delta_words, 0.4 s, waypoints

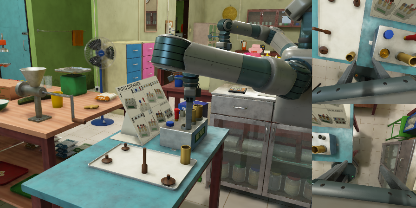R 398 230 1650, 0 100 0, 53 0 85, 128. L 149 394 1142, 0 100 0, 14 0 99, 60. Base. Camera 550, 0 26 97, 100 -2 0

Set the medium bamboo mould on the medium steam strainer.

R right 0 tipaway 0 L left 16 down 55 near 74 cw 5 B500500500
